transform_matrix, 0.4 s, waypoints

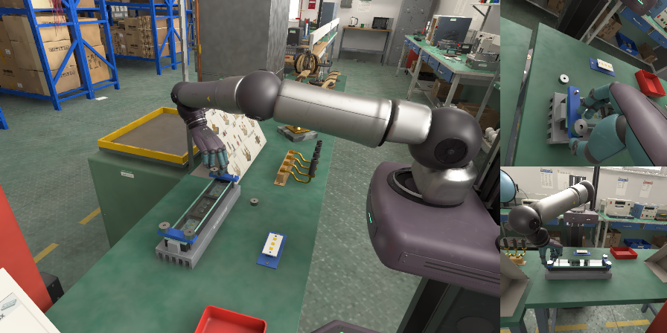R 585 -148 914, 0 -1 -100, -89 46 -1, 38, tips 15 20 124, 24 73 125, 6 73 125, -10 40 66, -21 39 60. Base. Camera 258 587 1376, 24 -84 -49, -95 -30 4
matrix: -0.459 -0.888 0.003 0.585 -0.888 0.459 -0.013 -0.148 0.010 -0.009 -1.000 0.914; gripper: 0.038; thumb: 0.015 0.020 0.124; index: 0.024 0.073 0.125; middle: 0.006 0.073 0.125; ring: -0.010 0.040 0.066; little: -0.021 0.039 0.060
base: 0.000 0.000 0.000

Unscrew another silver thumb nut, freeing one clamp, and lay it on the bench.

matrix: -0.998 -0.064 0.007 0.586 -0.064 0.998 -0.006 -0.148 -0.006 -0.007 -1.000 0.916; thumb: 0.015 0.021 0.124; middle: 0.006 0.074 0.125; ring: -0.010 0.042 0.065
